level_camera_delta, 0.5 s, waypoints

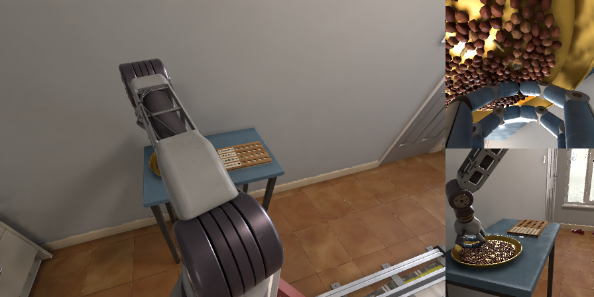R -232 694 789, 38 88 28, -59 -1 81, 1, tips 18 -8 131, 18 8 131, -18 6 131, -18 -5 131. Head -69 42. Camera 707, 0 66 75, 100 0 0

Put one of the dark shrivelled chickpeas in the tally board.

R500492500494500507499t500505498i500493497m500493496r500507496
